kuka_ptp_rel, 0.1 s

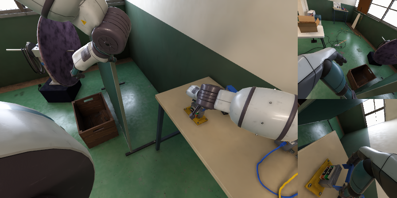R joints 90 22 -102 104 25 -61 31, 704 105 132, 53 -30 -79, 49 87 0, 84, tips 21 8 153, 30 112 155, 6 113 154. L joints -1 140 -3 142 -93 78 39, 402 496 376, 53 39 -75, 76 -61 23, 119, tips 21 13 152, 30 -130 154, 6 -130 154. Torso joints 554. Base. Camera 115 45 685, 58 39 -72, 56 -83 0

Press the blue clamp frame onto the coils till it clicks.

R: PTP_REL {A1 -0.08, A2 0.01, A3 -0.02, A4 -0.01, A5 -0.11, A6 0.02, A7 0.04}
R: GRIP(69.2)
